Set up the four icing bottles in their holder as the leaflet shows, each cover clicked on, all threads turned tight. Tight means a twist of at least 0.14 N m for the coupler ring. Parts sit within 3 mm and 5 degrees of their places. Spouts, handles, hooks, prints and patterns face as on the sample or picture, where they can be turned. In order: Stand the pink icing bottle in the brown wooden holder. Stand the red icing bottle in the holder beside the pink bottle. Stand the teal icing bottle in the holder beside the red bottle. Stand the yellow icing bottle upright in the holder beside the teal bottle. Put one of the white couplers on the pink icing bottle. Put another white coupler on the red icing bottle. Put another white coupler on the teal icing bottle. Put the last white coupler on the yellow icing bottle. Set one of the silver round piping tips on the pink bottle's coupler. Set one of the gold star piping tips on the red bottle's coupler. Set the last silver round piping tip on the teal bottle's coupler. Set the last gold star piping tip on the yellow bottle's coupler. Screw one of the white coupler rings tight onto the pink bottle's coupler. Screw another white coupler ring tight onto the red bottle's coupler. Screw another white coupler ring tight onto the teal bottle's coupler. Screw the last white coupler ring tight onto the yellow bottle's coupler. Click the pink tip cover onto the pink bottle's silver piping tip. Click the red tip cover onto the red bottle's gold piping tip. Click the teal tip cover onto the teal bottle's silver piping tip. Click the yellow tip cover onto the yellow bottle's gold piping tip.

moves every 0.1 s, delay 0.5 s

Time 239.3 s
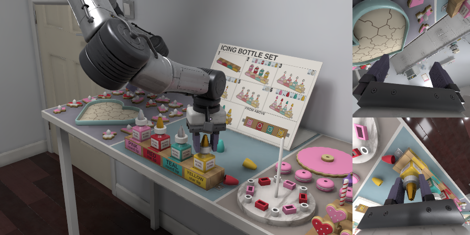C522 R521620481500600500400500504035e473544423 L459611592447564444514441420094e428558674

R501500500500557500500
R501501500500557500500
R501501500500556499500
R500501500499556500500
R500501500499556500500
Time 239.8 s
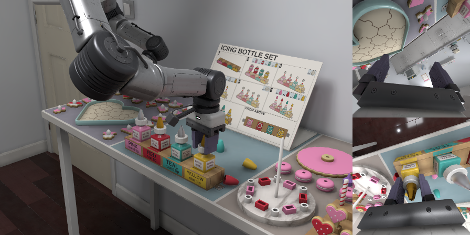C522 R521620482500600500453500588035e467550425 L459611593447564444514441420094e428558674

R500501499500557500500
R500501499500557500500
R500501499500556500500
R500501500499556500500
R500501500499556500500
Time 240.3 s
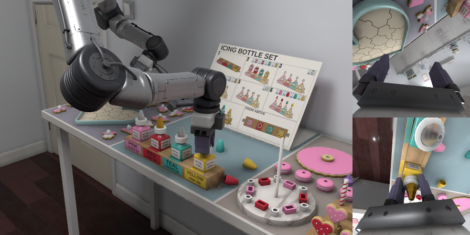C522 R521621482500600500552500585035e460558430 L459611593447564444514441420094e428558674

R500501500500556500500
R500501499500556500500
R500501500500555500500
R500501500500550500500e489514523
R500501500500541500500e490513524
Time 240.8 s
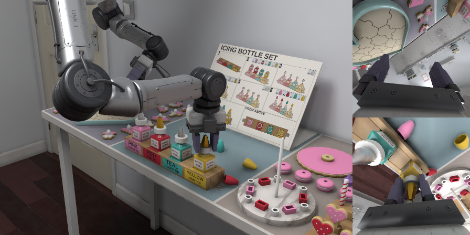C522 R521621482500600500600500497035e453567438 L459611593447564444514441420094e428558674

R500501500500524500500
R500501500499509500500
hold
hold
R500500500500500500500
